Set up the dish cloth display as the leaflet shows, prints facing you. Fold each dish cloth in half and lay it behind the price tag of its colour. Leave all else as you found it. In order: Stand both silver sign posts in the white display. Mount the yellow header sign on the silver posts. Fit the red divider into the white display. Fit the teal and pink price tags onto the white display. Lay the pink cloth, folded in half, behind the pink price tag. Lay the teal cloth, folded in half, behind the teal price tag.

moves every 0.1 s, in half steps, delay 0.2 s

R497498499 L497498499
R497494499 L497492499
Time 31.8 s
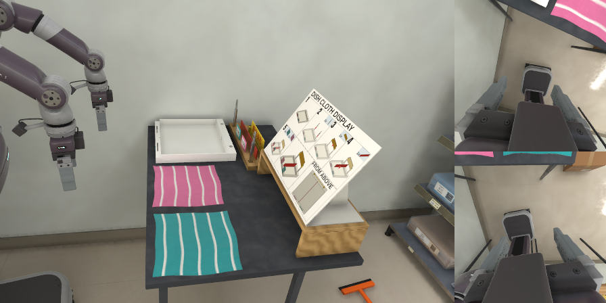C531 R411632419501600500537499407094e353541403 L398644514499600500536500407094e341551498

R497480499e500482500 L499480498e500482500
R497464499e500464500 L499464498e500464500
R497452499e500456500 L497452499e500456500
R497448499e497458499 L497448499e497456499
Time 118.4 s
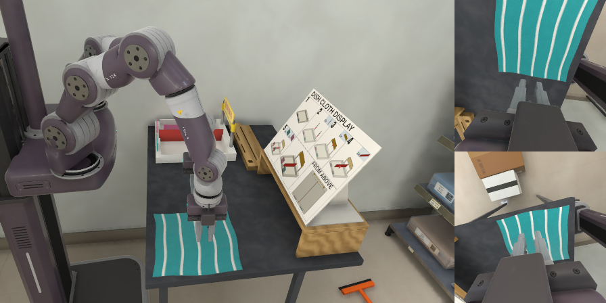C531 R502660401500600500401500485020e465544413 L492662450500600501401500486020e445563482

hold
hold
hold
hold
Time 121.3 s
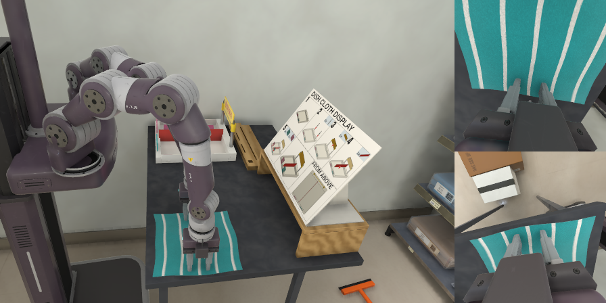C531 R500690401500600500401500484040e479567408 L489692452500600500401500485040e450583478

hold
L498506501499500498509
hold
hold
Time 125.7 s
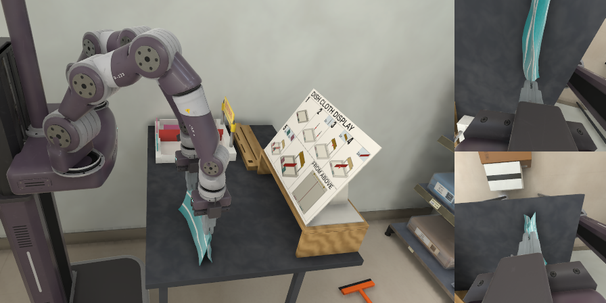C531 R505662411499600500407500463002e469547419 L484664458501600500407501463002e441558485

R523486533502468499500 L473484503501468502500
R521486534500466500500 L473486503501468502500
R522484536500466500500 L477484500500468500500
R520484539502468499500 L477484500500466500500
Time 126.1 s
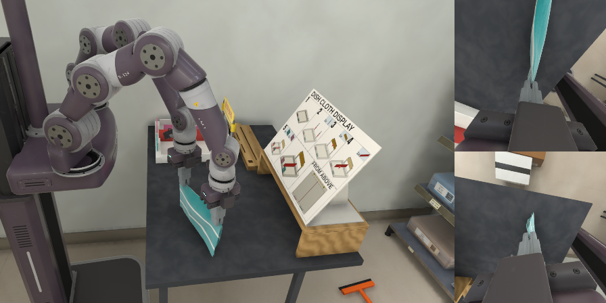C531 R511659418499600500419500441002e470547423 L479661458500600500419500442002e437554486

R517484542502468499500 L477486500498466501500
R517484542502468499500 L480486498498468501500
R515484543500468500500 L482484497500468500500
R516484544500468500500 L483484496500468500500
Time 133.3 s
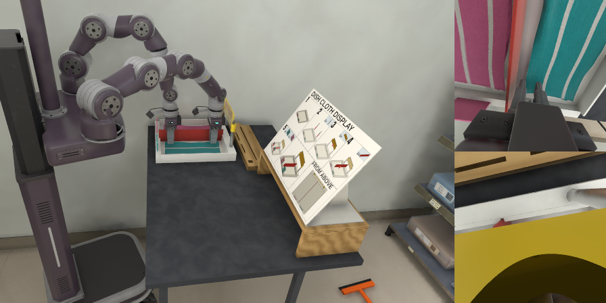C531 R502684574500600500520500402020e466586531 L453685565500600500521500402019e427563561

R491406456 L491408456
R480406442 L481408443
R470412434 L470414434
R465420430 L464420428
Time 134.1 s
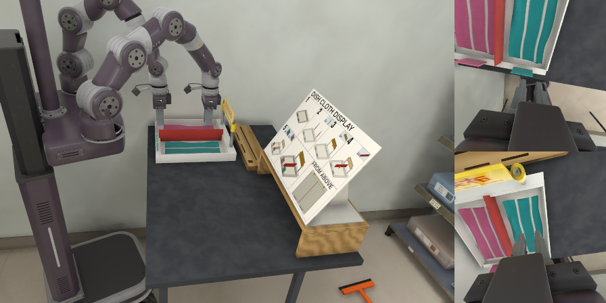C531 R494650553501600501520501402020e458550515 L444652543501600500521500402019e406538548

L501500502
hold
hold
L495498496
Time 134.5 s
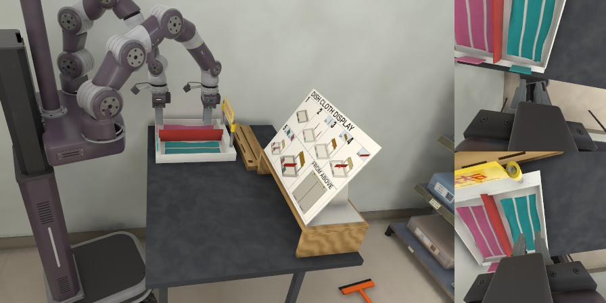C531 R494650552500600500520500402020e457549514 L445652543500600500521500402019e405537547

R496498498
R497498499
hold
hold
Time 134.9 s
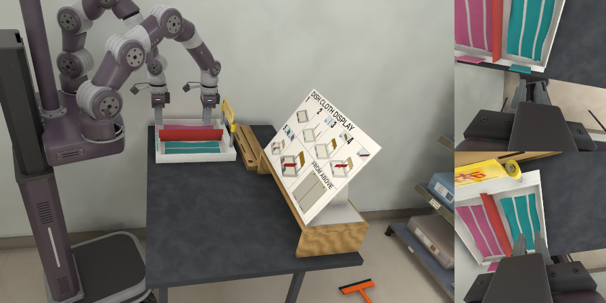C531 R494650552500600500520500402020e457548514 L444652543500600500521500402019e404537547

hold
hold
hold
hold
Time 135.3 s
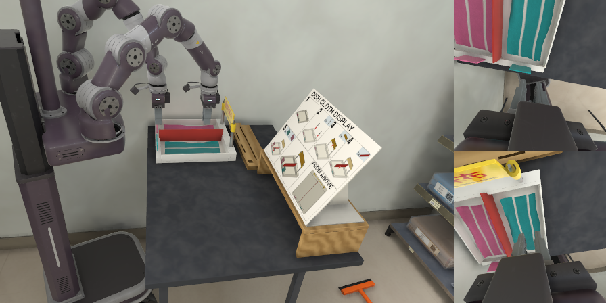C531 R494650552500600500520500402020e457548514 L444652543500600500521500402019e404537547

hold
hold
hold
hold
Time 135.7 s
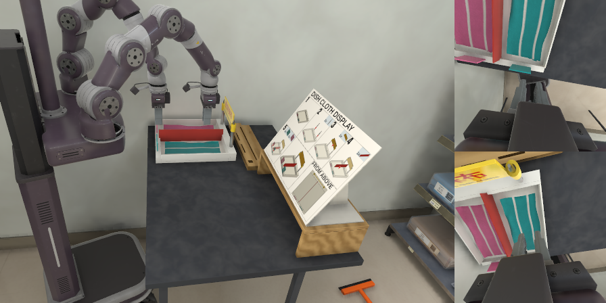C531 R494650552500600500520500402020e457548514 L444652543500600500521500402019e404537547

done
